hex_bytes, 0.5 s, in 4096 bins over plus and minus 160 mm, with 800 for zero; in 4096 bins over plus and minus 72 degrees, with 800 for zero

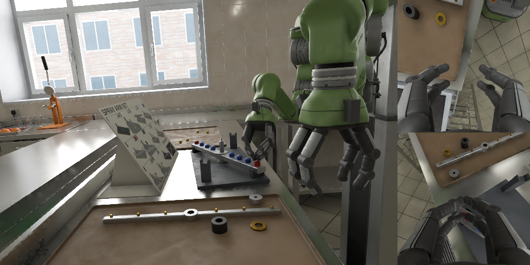R 156 238 764, -27 79 -55, -90 0 44, 0, tips 18 -5 148, 18 6 148, -18 8 146, -18 -5 145. L 201 178 402, 0 100 0, 99 0 16, 55, tips 19 36 146, 18 -35 146, -18 -36 146, -18 35 146. Base. Camera 327, -1 20 98, 100 7 0

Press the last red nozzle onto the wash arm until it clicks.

7E77F881B800800800FFF8007DB7FD80082680880080080080080080080F7FC81680080080090F800800800800800800800800800800800800800800800
